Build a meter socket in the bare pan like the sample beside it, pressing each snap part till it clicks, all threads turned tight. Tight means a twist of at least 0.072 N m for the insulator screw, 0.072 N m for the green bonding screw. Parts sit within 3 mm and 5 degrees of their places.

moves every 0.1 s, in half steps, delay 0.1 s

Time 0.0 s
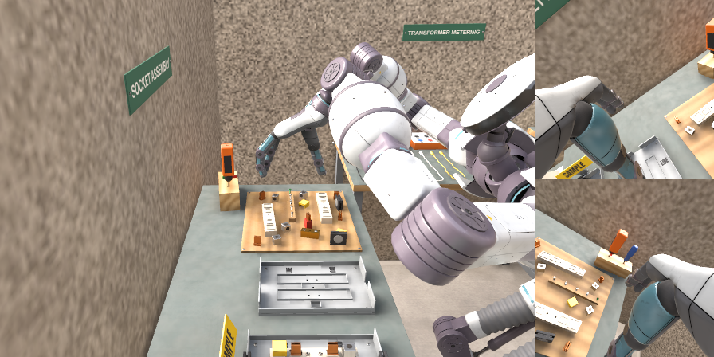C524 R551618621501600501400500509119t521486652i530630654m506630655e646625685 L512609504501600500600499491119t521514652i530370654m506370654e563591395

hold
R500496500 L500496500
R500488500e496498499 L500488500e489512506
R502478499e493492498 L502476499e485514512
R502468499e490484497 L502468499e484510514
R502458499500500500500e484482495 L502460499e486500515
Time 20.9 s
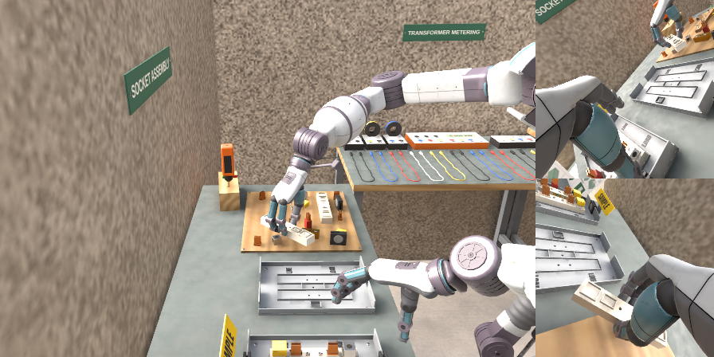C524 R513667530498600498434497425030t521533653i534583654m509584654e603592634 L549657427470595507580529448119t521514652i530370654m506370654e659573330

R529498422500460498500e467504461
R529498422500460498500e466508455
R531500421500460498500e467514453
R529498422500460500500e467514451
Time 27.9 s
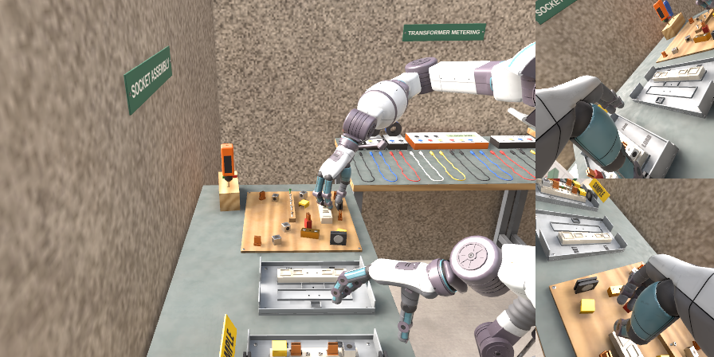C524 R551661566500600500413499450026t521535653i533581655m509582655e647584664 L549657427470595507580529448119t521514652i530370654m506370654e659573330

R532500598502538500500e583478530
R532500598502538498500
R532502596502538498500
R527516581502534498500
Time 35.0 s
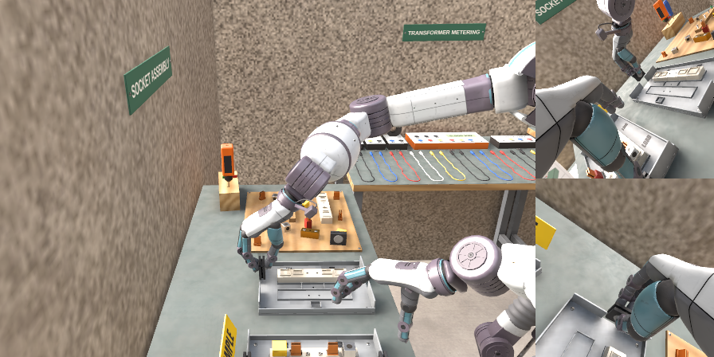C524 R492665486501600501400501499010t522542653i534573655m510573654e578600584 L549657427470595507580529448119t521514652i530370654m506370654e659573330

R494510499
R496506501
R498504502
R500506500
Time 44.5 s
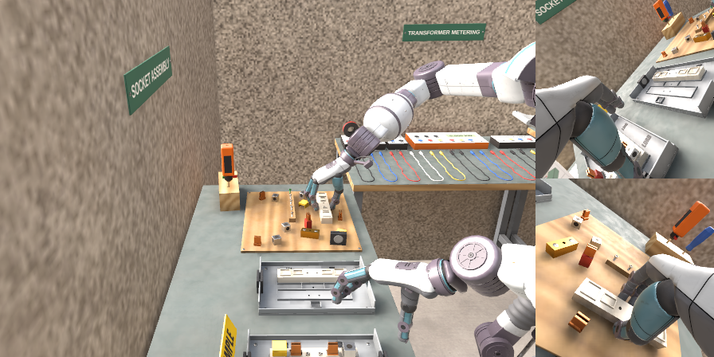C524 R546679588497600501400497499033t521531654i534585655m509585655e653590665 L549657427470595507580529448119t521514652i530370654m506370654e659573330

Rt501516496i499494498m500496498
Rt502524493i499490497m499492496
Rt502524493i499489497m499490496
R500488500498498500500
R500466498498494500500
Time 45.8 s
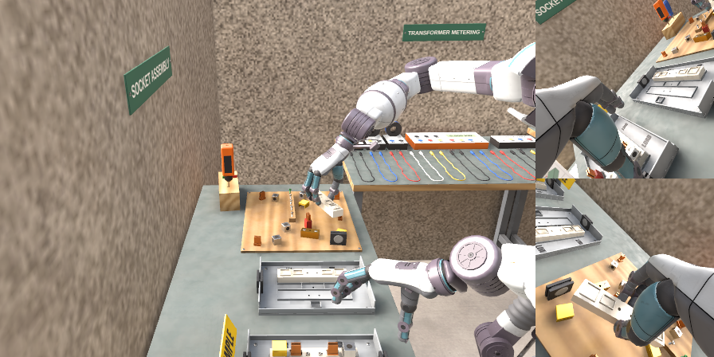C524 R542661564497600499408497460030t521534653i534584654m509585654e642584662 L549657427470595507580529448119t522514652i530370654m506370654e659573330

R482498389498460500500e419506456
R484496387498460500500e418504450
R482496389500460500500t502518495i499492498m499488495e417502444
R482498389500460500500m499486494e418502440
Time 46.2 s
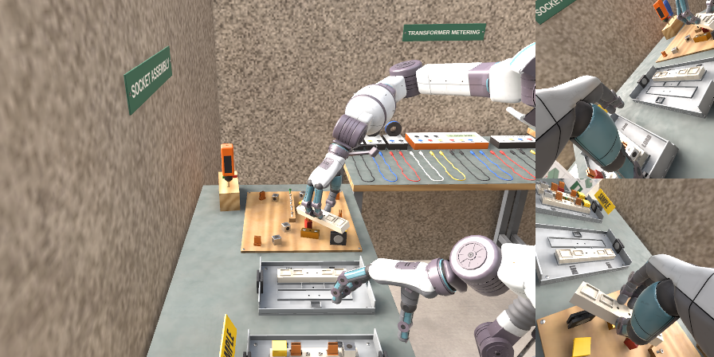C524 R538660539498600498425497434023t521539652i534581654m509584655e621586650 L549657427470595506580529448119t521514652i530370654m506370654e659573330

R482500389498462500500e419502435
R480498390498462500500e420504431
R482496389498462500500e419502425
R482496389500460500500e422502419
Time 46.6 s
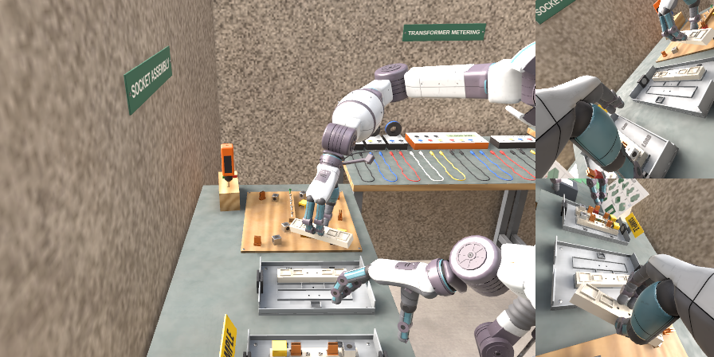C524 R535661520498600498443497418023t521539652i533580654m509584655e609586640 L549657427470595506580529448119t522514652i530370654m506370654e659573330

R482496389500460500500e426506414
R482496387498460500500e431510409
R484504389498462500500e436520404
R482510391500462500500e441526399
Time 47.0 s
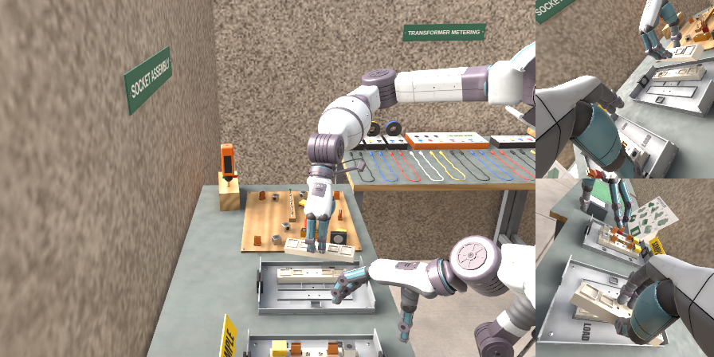C524 R531661495500600497471497404023t521539652i533580654m509584655e590588618 L549657427470595506580529448119t521514652i530370654m506370654e659573330

R484528401500462500500e451536399
R487552419500464500500e463550409
R490560447498470500500e479550431
R495558474498480500500e493544459
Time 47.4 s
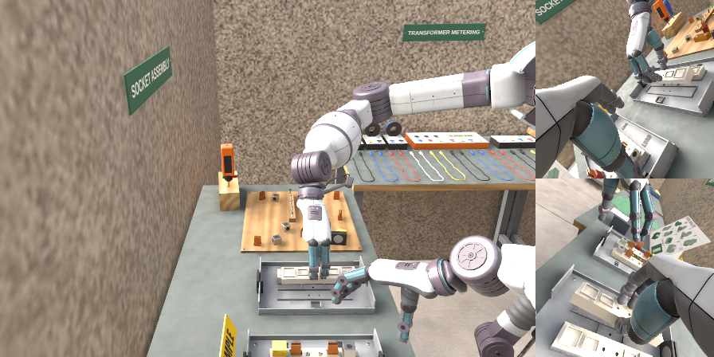C524 R528668479501600497493497400023t521539652i533580654m509584655e583594603 L549657427470595507580529448119t521514652i530370654m506370654e659573330

R499538494498490502500
R502522502500496502500
R502510502500498502500
hold
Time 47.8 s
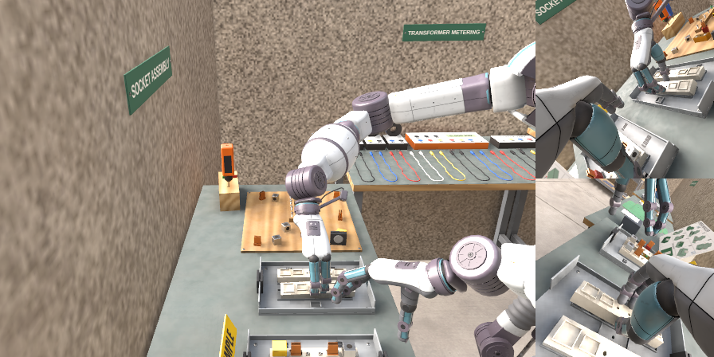C524 R528675477500600497500497400023t522538652i533580654m509584654e583601597 L549656427469595507580529448119t522514652i530370654m506370654e659573330

hold
hold
R500506500
hold
hold
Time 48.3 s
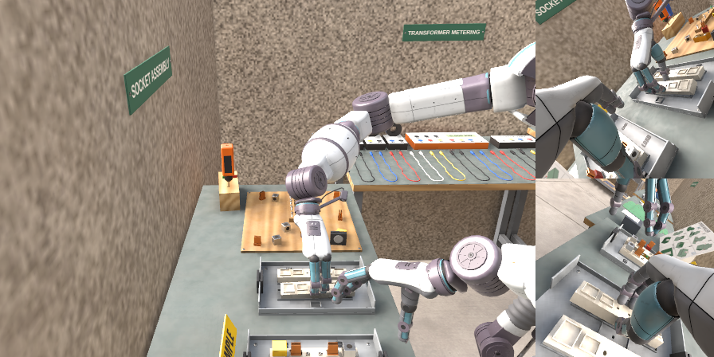C524 R528675477500600496500496400024t522538652i533580654m509584654e583601598 L549657427470595507580529448119t521514652i530370654m506370654e659573330

R499506504484502501500
R496506511468502502500
R493504518462504503500
R493500516464504504500
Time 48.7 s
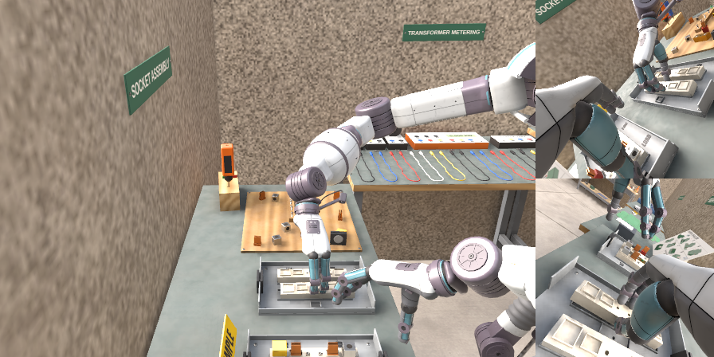C524 R527676478499599483500483401024t522538652i533580654m509584654e586606601 L549657426470595507580529448119t521514652i530370654m506370654e659573330

R494498509476504502500e533542523
R499498504486502501500t501517495m499486494e518522511
R500496500494500501500
hold
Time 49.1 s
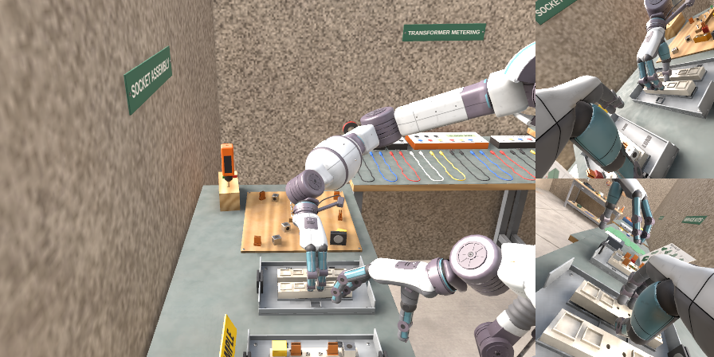C524 R526675479497595469498469405024t521538652i533580654m509584654e593616607 L549656427469595507580529448119t521514652i530370654m506370654e659572330

hold
hold
hold
R500496500502502502500
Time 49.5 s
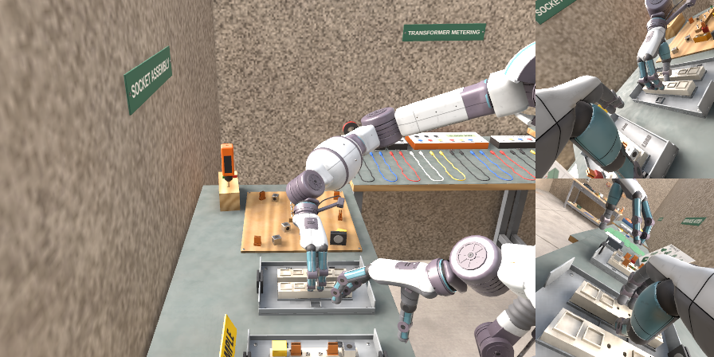C524 R526676479497595468498468405024t521538652i533580654m509584654e594616607 L549657427470595507580529448119t521514652i530370654m506370654e659573330

R500498500
R500500500
R500506502
R500506502i499493498m500485493
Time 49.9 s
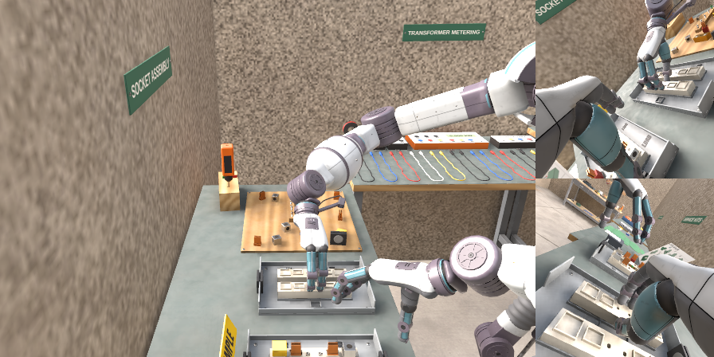C524 R526676479496595469498469405024t521538652i533580654m509584654e593616607 L549657427470595507580529448119t521514652i530370654m506370654e659573330

R500506502
R500506500
hold
hold
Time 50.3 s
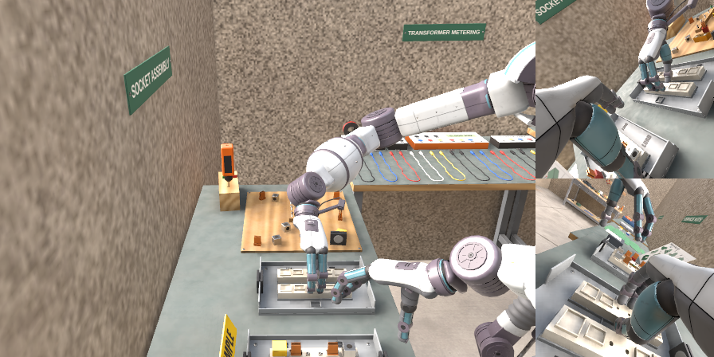C524 R526677479496595469498469405024t522538652i533580654m509584654e594617607 L549657427470595507580529448119t522514652i530370654m506370654e659573330

hold
R500500500t500509498i500497499m499492497
Rt500499500i501500500m500499500
Ri500501500m500501500
hold
Rt500499500i499502500m500502500
Ri500502500m500502500
Rt500494500i500505500m500505500
Rt500489501i500507501m500506500
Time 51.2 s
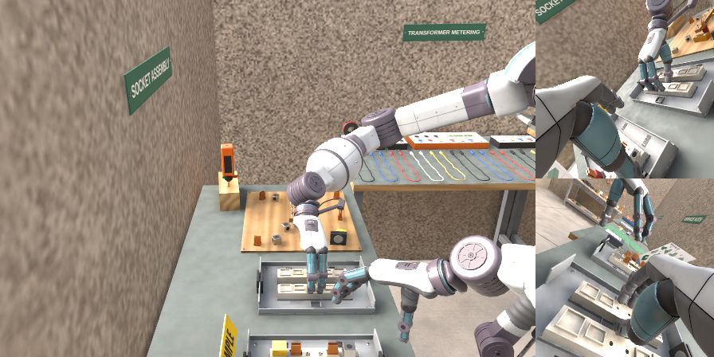C524 R526677479496595469498469405029t522535652i533583654m509587654e594617607 L549657427470595507580529448119t522514652i530370654m506370654e659573330

Rt500487501m500504500
Rt500487501i500504501
Rt500487501
Rt500486501i500501500
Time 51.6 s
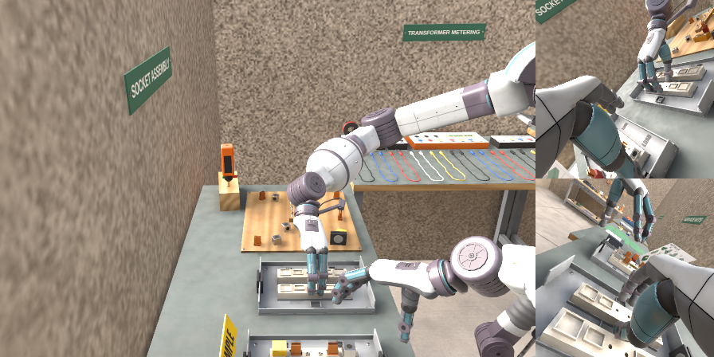C524 R526677478496595469498469405039t521531652i533589655m509591654e593617606 L549657426470595507580529448119t522514652i530370654m506370654e659573330

Rt500486501
Rt500485501
R499504508t500484501
R499502508t500484501
R499498508t500483501
R499490508
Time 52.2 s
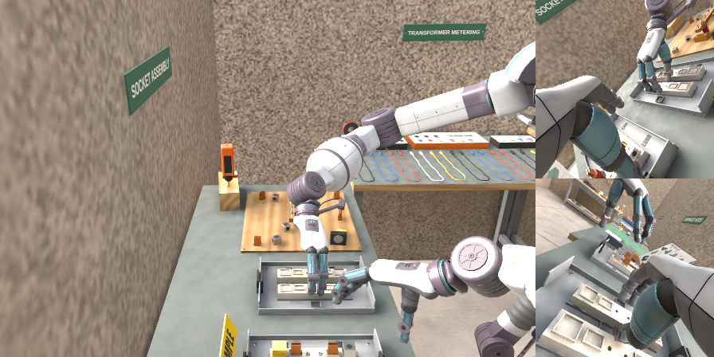C524 R526676478496595469498469405042t521528652i533590655m509591654e593616606 L549657426470595507580529448119t521514652i530370654m506370654e659573330

R500472510t500484501
R500448510502500500500e491464516
R507432525506502499500e491446530
R519428549510502498500t500493501e501432551
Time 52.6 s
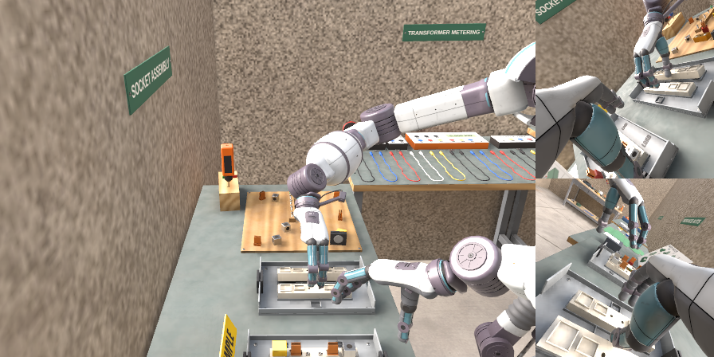C524 R526668480496596471497471404056t521514654i533590655m509591654e592610610 L549657427470595507580529448119t521514652i530370654m506370654e659573330

R534446577513502496500t500508500e518438568
R544470596515502495500t500512500e532448577
R547492605517502495500t500512499e543460578
R548500607517502495500e548464577
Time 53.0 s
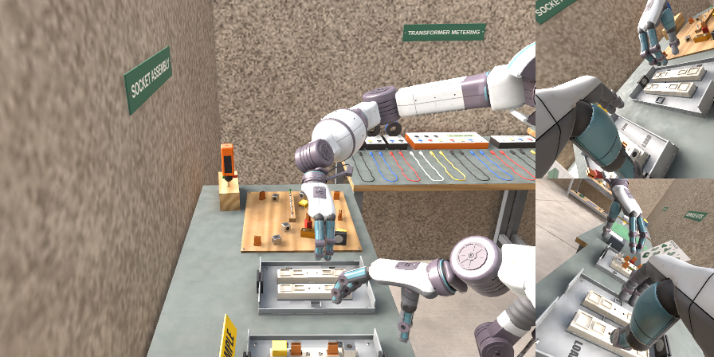C524 R533661495498598479495479402049t521521654i533590655m509591654e595601620 L549657427470595507580529448119t521514652i530370654m506370654e659573330

R546498608515502495500e552464572
R548502607517502495500e553466570
R546500608517502495500e557468567
R546500608517502495500e558468563
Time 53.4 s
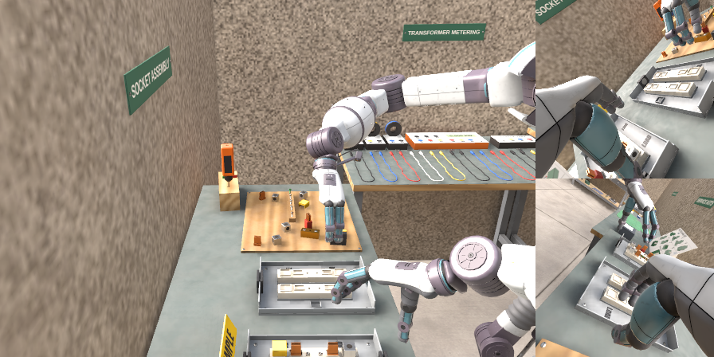C524 R544660520500600492493492401044t521525653i533590655m509591654e609593639 L549657427470595507580529448119t521514652i530370654m506370654e659573330

R542508596515502495500e554474553
R534520575513502496500
R521524549509500496500
R511518526506500497500
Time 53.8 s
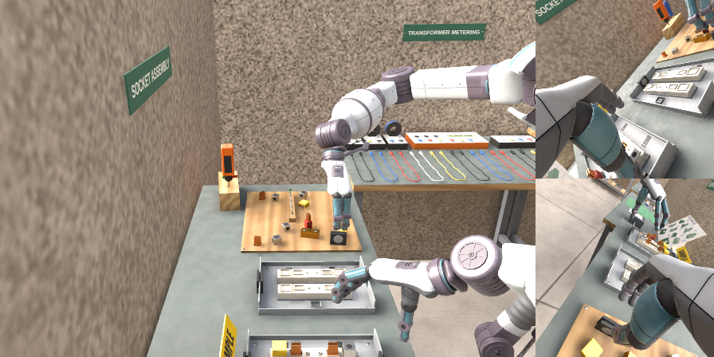C524 R551663535501600500491500400044t521525653i533590655m509591654e617589646 L549657427469595507580529448119t522514652i530370654m506370654e659572330

R504508511504500499500
hold
hold
R500500502
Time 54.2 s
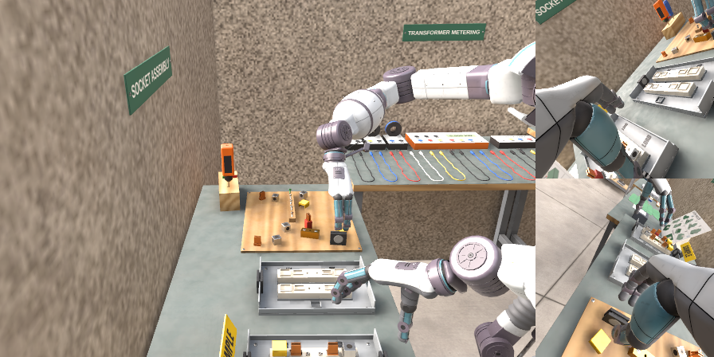C524 R552664537502600502491502400044t521525653i533590655m509591654e619590648 L549657427470595507580529448119t521514652i530370654m506370654e659573330

hold
hold
hold
R499518492i500498500m500498500
R498534486498500502500t500504500i500495500m500495500
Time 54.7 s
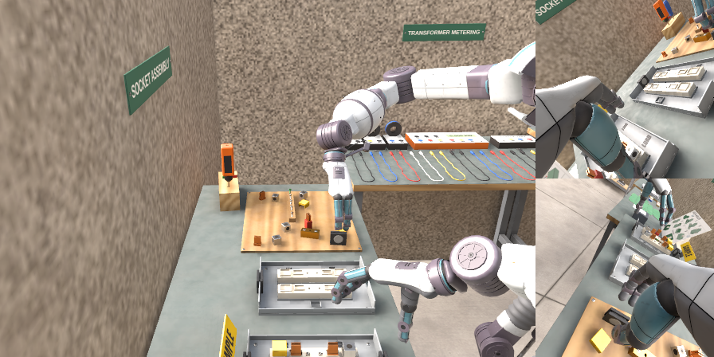C524 R552664537502600502491502400044t521525653i533590655m509591654e619590648 L549657427470595507580529448119t522514652i530370654m506370654e659573330

R498542488t500507500i500495500
R499534494498500502500t500504500i500495500m500495500
R500528498t500504500i500495500m500495500
R500524500t500503500e498504498
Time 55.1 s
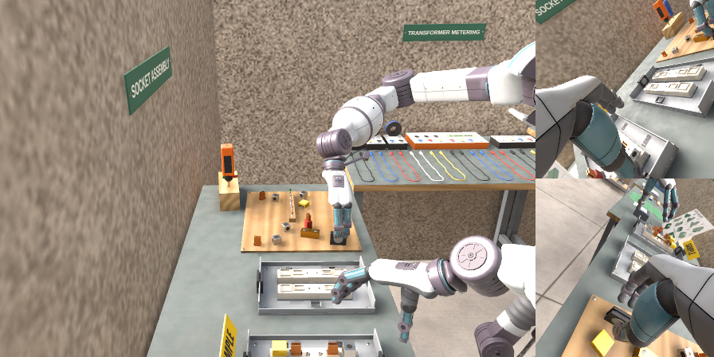C524 R551672535501600501491501400034t521531653i533584655m509585654e618594646 L549657427470595507580529448119t521514652i530370654m506370654e659573330

R500516500m500497500
R498508500t500501500m500499500
Rt500504499i500498499m500497499
Rt500502500i501500500m500499500
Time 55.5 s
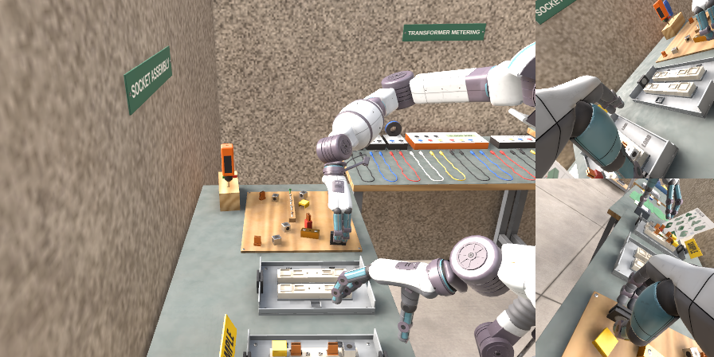C524 R551675535501600501491501400028t522533653i533581655m509582654e617594646 L549657427470595507580529448119t521514652i530370654m506370654e659573330

Rt500502500i500499500m500499500
Rt500502500i500499500m500499500
Rt499500500i500501500m500501500
Rt500499500
hold
Rt500502500i500496500m500496500
Rt500504500
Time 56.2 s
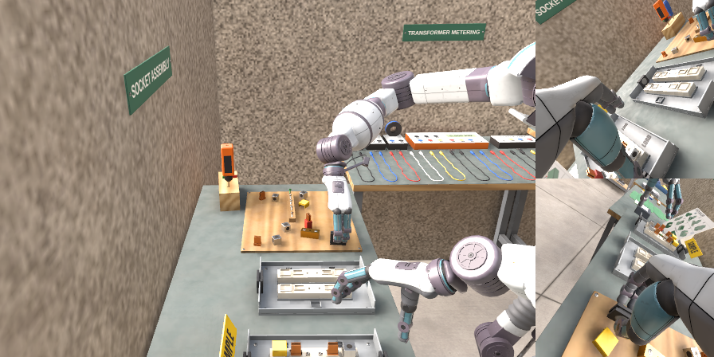C524 R551675535501600501491501400026t522535653i534581655m509581654e617594646 L549657427470595507580529448119t522514652i530370654m506370654e659573330

Ri500495500m500495500
Rt500504500i500495500m500495500
Rt500503500i500495500m500495500
Rt500503500i500495500m500495500
